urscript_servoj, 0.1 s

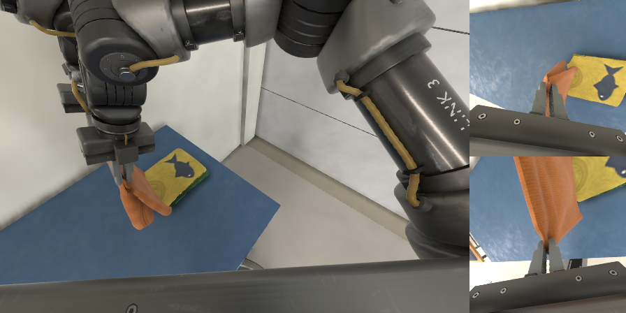R joints 118 -18 -95 87 -50 33 -7, 329 230 1119, -25 32 -91, 56 -72 -40, 7. L joints 134 20 -142 103 -78 40 6, 470 340 1118, -26 32 -91, 56 -72 -41, 7. Torso joints 758. Base. Head -3 53. Camera 124 -3 1446, 61 -3 -80, -5 -100 0
servoj([2.0618, -0.3209, -1.6640, 1.5227, -0.8642, 0.5721, -0.1139]) # right
rq_move(240) # right
servoj([2.3372, 0.3447, -2.4747, 1.7921, -1.3560, 0.6940, 0.1122]) # left
rq_move(238) # left
set_torso([0.758])
set_base([0.000, 0.000, 0.0000])
set_head([-0.0516, 0.9194])

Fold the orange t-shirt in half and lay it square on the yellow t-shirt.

servoj([2.0625, -0.3175, -1.6611, 1.5305, -0.8643, 0.5677, -0.1108]) # right
servoj([2.3394, 0.3440, -2.4719, 1.7970, -1.3568, 0.6941, 0.1182]) # left
rq_move(240) # left
set_base([0.026, 0.001, 0.0898])
